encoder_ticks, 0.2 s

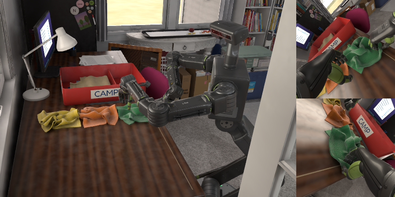R joints 84 26 -113 126 37 -94 124, 395 -81 14, 3 -1 -100, 96 -27 3, 11, tips 16 40 119, 21 64 123, 4 68 124, -13 68 121, -27 70 110. L joints 81 30 -77 85 93 -60 -19, 535 28 134, 1 -4 -100, -34 94 -4, 50, tips 15 -14 125, 21 -79 126, 4 -79 126, -12 -79 122, -28 -82 110. Torso joints 346. Base. Camera 184 1517 956, 14 -88 -45, -98 -18 5
3009,2343,768,3481,2474,978,3454,11,16,40,119,21,64,123,4,68,124,-13,68,121,-27,70,110,2965,2391,1170,3018,3110,1369,1831,50,15,-14,125,21,-79,126,4,-79,126,-12,-79,122,-28,-82,110,346,0,0,2048

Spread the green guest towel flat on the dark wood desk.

3006,2342,765,3481,2473,980,3455,3,16,44,119,21,59,122,4,64,124,-13,64,122,-27,66,110,2965,2391,1170,3020,3110,1369,1832,50,15,-14,125,21,-79,126,4,-79,126,-12,-80,122,-28,-82,110,346,0,0,2048
